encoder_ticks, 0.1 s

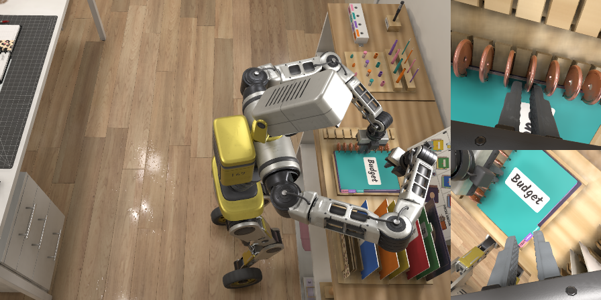R joints 107 38 -107 93 -64 68 6, 481 -108 1036, 1 34 -94, 67 -70 -25, 20. L joints 86 15 -110 71 -86 68 135, 508 70 850, 0 0 -100, 98 -18 0, 12. Torso joints 437. Base. Camera -236 -669 2310, 11 50 -86, 98 -19 1
3271,2485,832,3102,1323,2822,2118,20,3026,2219,791,2853,1065,2826,3585,12,437,0,0,2048

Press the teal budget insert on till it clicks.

3280,2553,844,3127,1293,2884,1926,20,3010,2207,787,2835,1059,2815,3584,12,437,0,0,2048
